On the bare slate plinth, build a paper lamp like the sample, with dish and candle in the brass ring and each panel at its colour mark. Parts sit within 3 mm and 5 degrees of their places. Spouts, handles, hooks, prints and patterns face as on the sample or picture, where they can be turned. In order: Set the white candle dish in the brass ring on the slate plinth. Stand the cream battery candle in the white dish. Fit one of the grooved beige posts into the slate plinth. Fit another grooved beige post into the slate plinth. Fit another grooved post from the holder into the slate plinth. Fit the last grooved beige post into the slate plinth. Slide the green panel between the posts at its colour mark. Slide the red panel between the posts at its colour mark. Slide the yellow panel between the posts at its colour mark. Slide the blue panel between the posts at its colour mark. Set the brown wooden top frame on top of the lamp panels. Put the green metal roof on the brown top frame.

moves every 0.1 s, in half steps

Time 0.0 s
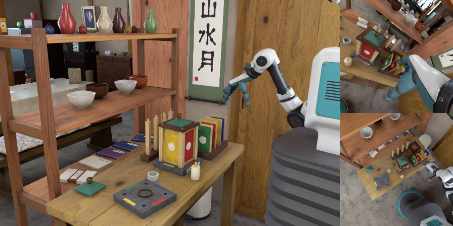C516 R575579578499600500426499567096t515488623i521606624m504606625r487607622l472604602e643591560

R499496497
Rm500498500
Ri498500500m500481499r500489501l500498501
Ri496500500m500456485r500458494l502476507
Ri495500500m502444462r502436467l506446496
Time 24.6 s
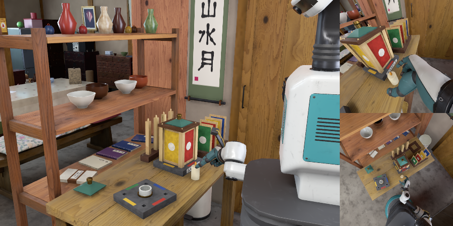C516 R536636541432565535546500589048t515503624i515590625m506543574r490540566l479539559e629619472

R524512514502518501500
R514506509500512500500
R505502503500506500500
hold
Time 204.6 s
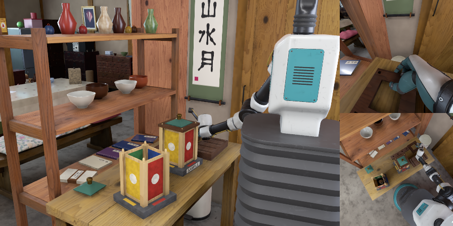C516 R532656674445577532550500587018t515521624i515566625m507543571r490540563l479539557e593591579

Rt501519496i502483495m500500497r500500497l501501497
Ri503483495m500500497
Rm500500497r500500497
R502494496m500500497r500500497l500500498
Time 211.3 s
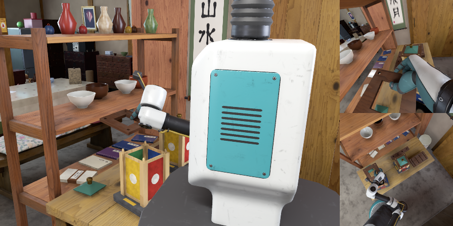C516 R470582527437563545558500581019t515522624i516566626m507545563r490543556l478542551e556585471

Rt504519496
hold
hold
hold
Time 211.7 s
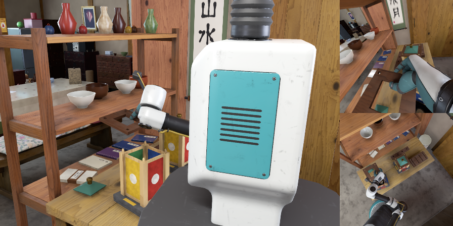C516 R470582527437563545559500581019t515522625i516566626m507545563r490543556l478542551e556585471

R511504485497504496500
R528512473494508495500
R546524460489512490500
R557532454487514490500
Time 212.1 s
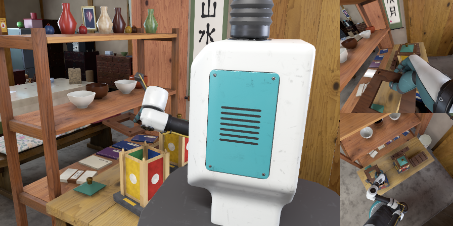C516 R475585524442567546562501578019t516522625i516566626m507545563r490543556l478542551e559585470

R562542450485516489500
R558546452485516489500
R542546462489512490500
R525542476492508494500
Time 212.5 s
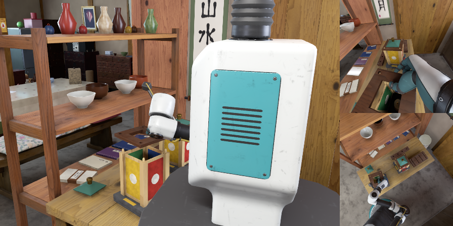C516 R487594515451575545570503572019t516522625i516566626m507545563r490543556l478542551e565587465

R510532487
R503522495
hold
R496502498
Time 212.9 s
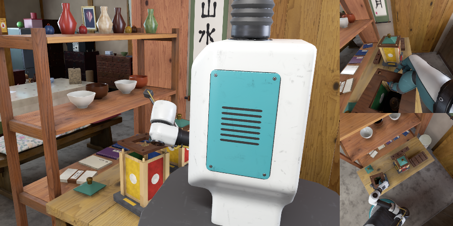C516 R489599514453576544571503570019t516522625i516566626m507545563r490543556l478542551e567589461

hold
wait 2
R495502497500498500500
R493508497500496500500
R495514496
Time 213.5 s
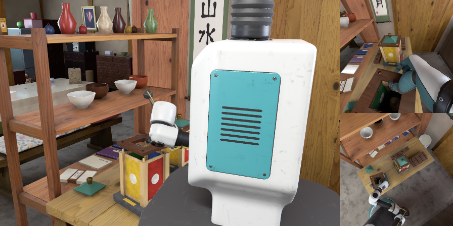C516 R488600514453576544570503571019t516522625i516566626m507545563r490543556l478542551e567590460

R497514496500498500500
R497514496
R497514496
R497514496
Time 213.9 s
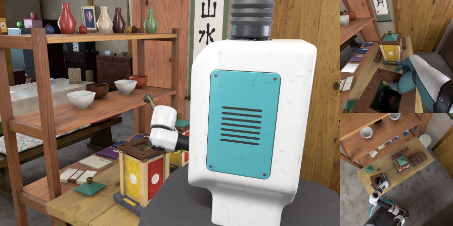C516 R488603514452576543570503572019t516522625i516566626m507545563r490543556l478542551e567591458

R498514499
R498514499
R498510499
hold
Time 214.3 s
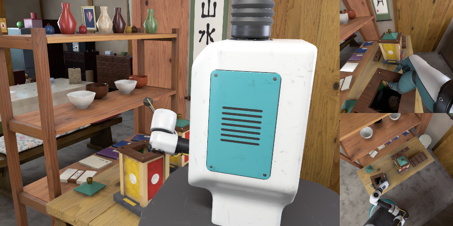C516 R488606514452577543569503572019t516522625i516566626m507545563r490543556l478542551e567592457

hold
Rt501519496
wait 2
Rt501509498i501491498
R496498498t501500500i500499500
Rt500498500i500502500
R496494498t500496500i500504500
R496482498t500491500i500513500m500499503r500499502l500499501
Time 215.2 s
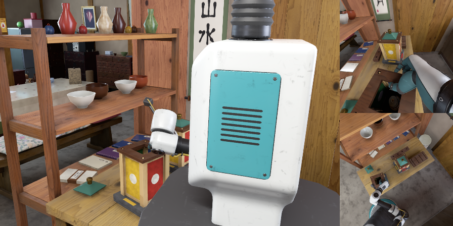C516 R488606514452577543569503572022t516519625i516568626m507545563r490543556l478542551e567592457

R496468498t500488499i500515499m500499506r500497503l500498505
R496466498t499494500i499511500m499500507r500499505l500499504
R499474497t499499500i499504500m499500506r500499503l501498504
R499484497m500500506r500500502l501499504
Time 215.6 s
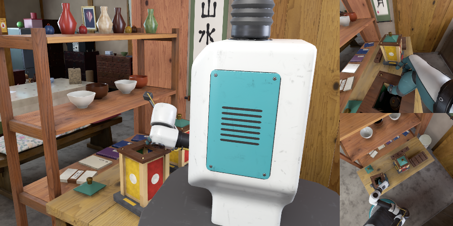C516 R488601514452576543569503572038t515510625i515582626m506544570r490541560l478540555e567590460

Ri500499500r500501504l501499504
Rt500501500m500500503r500500504
hold
Rl500500501
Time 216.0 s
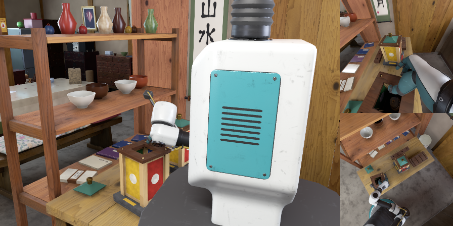C516 R488600514452576543569503572035t515512625i515581626m506544574r490540565l479539559e567589461

Rr500499501
Rr500499501
Rr500499501
hold
R496486498t500498500i500502500
R496464498
R475450501502498501500
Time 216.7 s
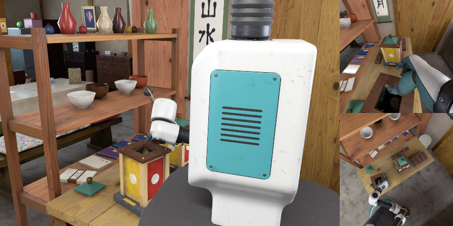C516 R488596514452576543569503572038t515511625i515583626m506544574r490540566l479539559e567588463

R437456506504494502500
R402478511505490503500
R382498510507486503500
R377512512507486503500
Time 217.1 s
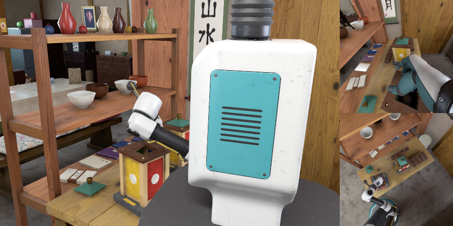C516 R469593516447574542564502577038t515510625i515583626m506544574r490540566l479539559e546598455

R379520513506486505500
R382522515508486506500
R385526514508486506500
R389534514508486506500
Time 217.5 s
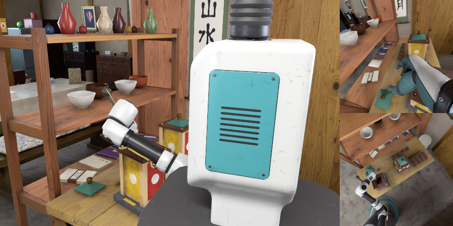C516 R446598519441571540557501582038t515510625i515583626m506544574r490540566l479539559e524600446

R392548513506488505500
R408568512505490504500
R428588508504492506500
R454606505503492504500
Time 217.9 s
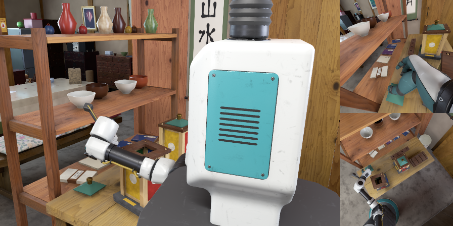C516 R428612521437568538551500586038t515510625i515583626m506544574r490540566l479539559e513598441

R477614502
R493608501
R503592499
R503564499
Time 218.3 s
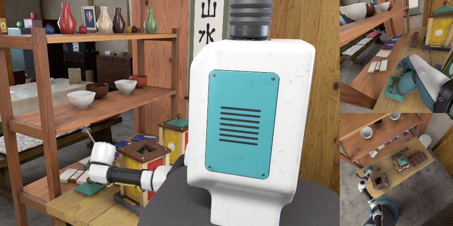C516 R426632521436567537550499587038t515510625i515583626m506544574r490540566l479539559e512599440

R504542497
R503522499
hold
R503498499
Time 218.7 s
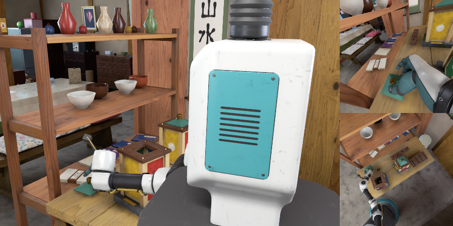C516 R426637522436567537550499587038t515510625i515583626m506544574r490540566l479539559e511598440

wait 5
R504494497
hold
hold
hold
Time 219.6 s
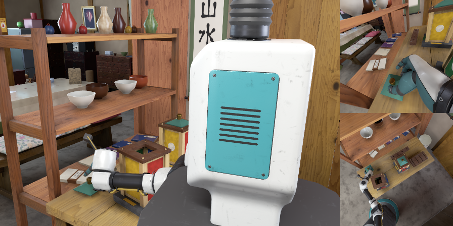C516 R426636521436567537550499587038t515510625i515583626m506544574r490540566l479539559e512599440

R495514502499500502500t500505500i500495500
R488532507
R484544510
R485542508t500504500i500495500
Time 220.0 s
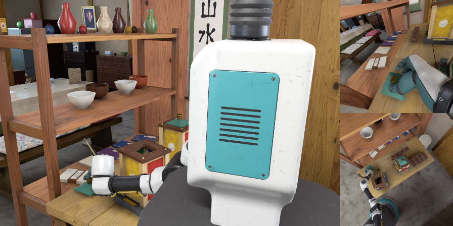C516 R424643523436567537550500587031t515515625i515578626m506544574r490540566l479539559e509597441

R488532506t500503500i500494500
R492518503t500504500
R496506498t500504500i500494500
Rt500504500i500494500
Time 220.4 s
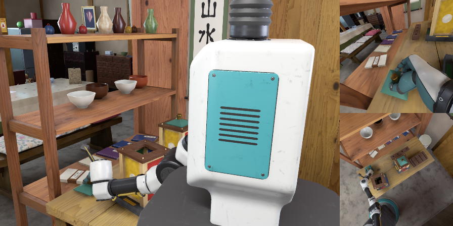C516 R422647524436567537550500587024t515519625i515572626m506544574r490540566l479539559e505595443

Rt500505500i500494500
Rt500505500i500494500
Rt500505500i500494500
Rt500505500i500494500
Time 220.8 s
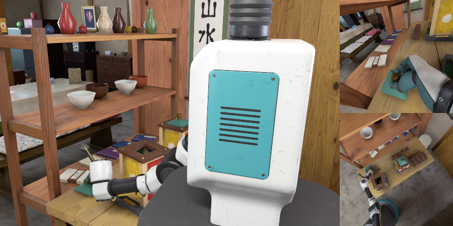C516 R422647524436567537550500587015t515524625i515565626m506544574r490540566l479539559e505595443

Rt500505500i501493500
Rt500506500i501493500
Rt500502499i500497499
Rt500508498i501492497m500500499r500500499l500500499
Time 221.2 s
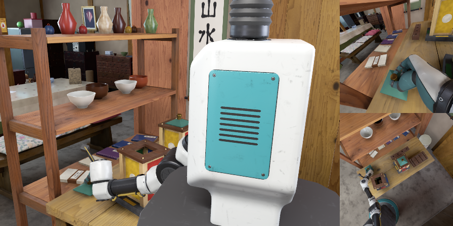C516 R422647524436567537550500587011t515526625i516561626m506544574r490540566l479539559e505595443

Rt501515496i502486495m500500497r500500497l500500497
R501484498t502519494i503483493l501500497
R502460501502500501500m500500497r500500497
R501430498t502519495i503482494m500500497r500500497l501501497
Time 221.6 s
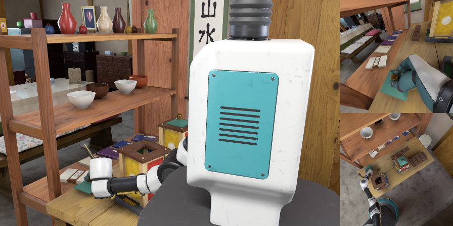C516 R422643524435567537550500587009t515528624i516560625m506544571r490540562l479539556e506595442

R501400498m500500497
R502384496m500500497r500500497
R501376498i502482493m500500497r500500497l500500498
R504374497
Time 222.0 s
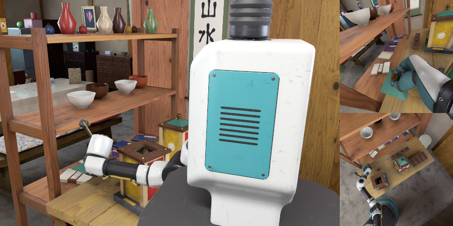C516 R422622524435567537550500587009t515528625i516560626m506544567r491540559l479540553e509597442

R510374494500502500500m500500497r499501498l500500498
R526380488500504500500
R546388482500506500500
R568404473500508500500m500501497r500501499l500501499
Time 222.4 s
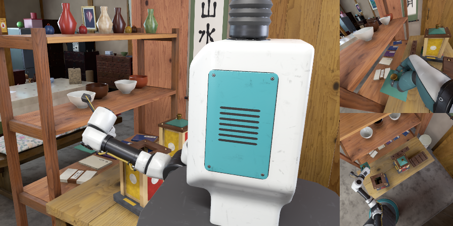C516 R428599522436567538552500585009t515528625i516560626m506544565r490541558l479540552e509597443

R587424466502512501500
R600446461502514501500
R610460459502514501500i503483494r500501499l500501499
R611470457500514500500
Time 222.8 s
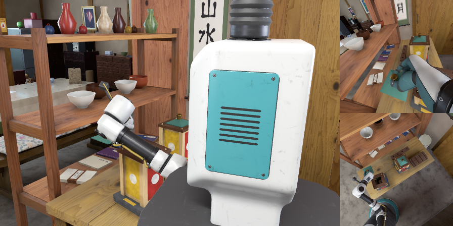C516 R445590516439566543558500582010t515528625i516560626m506545563r490541557l478541551e520600442

R614474457500516500500
R614478457500516500500
R611482457500516500500
R599494463501514498500
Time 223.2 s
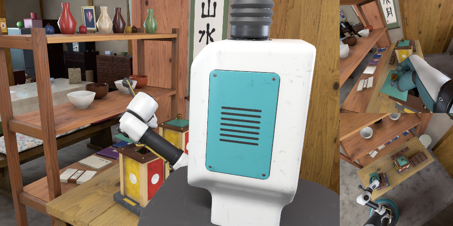C516 R470585507444566549566501575010t516528625i516560626m506545563r490542556l478542551e536603441

R579512469503512499500
R551522480503508499500
R523524489500504500500
R504516495
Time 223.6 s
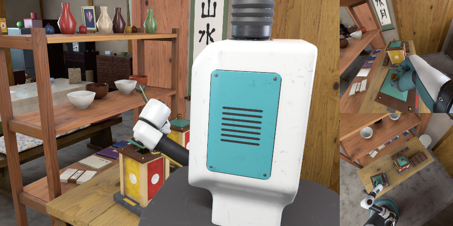C516 R479590504446566552570500572010t516528625i516560626m506545563r490542556l478542551e548604439

hold
hold
hold
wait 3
R496498498
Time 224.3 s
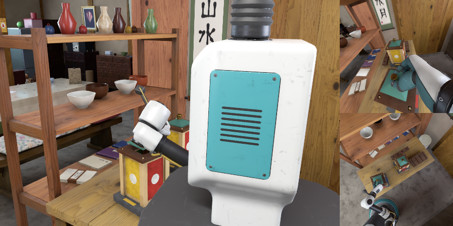C516 R479590504446566552570500572010t516528625i516560626m506545563r490542556l478542551e549604438

hold
R496498498
hold
hold
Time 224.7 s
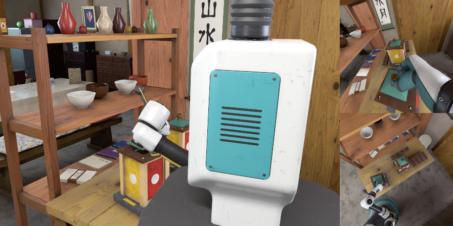C516 R479591504446566552570500572010t516528625i516560626m506545563r490542556l478542551e548604438

R498502495
R498508495
R498514495
R497514496
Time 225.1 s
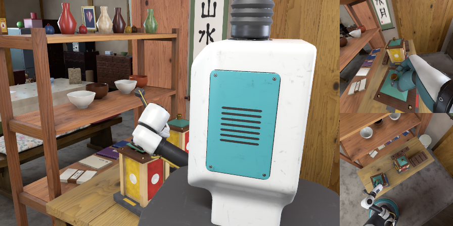C516 R479593504446566552570500572010t516528625i516560626m506545563r490542556l478542551e549604436

R499516497
R499514497
R499512497
R499506497
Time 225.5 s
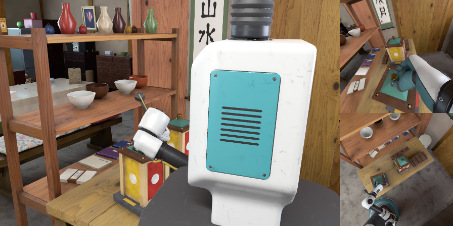C516 R479596504446566552570500572010t515528625i516560626m506545563r490542556l478542551e551604435

R499502497
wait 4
R498500499
R498504499
R499506497
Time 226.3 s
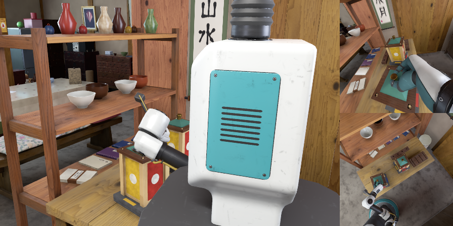C516 R479596504446566552570500572010t516528625i516560626m506545563r490542556l478542551e551604435

R499506497
R498506499
hold
hold
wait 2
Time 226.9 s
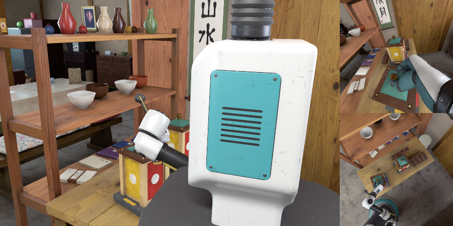C516 R479597504446566552569500572010t516528625i516560626m506545563r490542556l478542551e551604435

R499504502
R501504503
R501504503
hold
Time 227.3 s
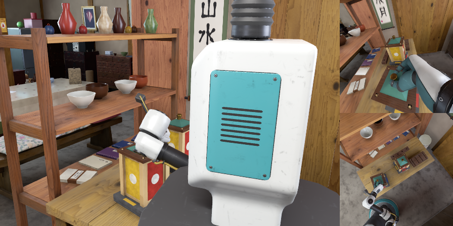C516 R479597504446566552569500572010t517528625i516560626m506545563r490542556l478542551e552604436

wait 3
Rt500510497i501491497r500501500
R497502501t500501500i500499500r500500499
Rt500498500i500502500r500499500
R497496501t500497500i499505500r500499500
R498480499t499491499i499513499m500500502r500499502l500499501
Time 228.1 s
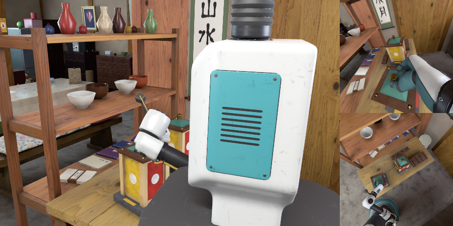C516 R479597504446566552570500572014t517524625i516562626m506545563r490541556l478542551e552604436

R496458498500502500500t499479498i500524499m500497504r500499504l501498505
R487428494502508501500t499477499i500525500m500500505r500499507l500499504
R473410492502516501500t499486500i500517500m500500506l501498504
R457408488504528502500t499496500m500500506l500499504
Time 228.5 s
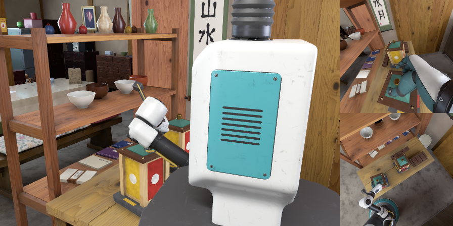C516 R478585504448566555573500568048t516503624i515588626m506544568r490540562l478540555e540605437

R444418487504536502500m500500506r500500502l501499504
R439428484504538502500r500500502
R443436484504536502500m500500502r500500502
R453448487504530502500m500500501r500500502l500500501
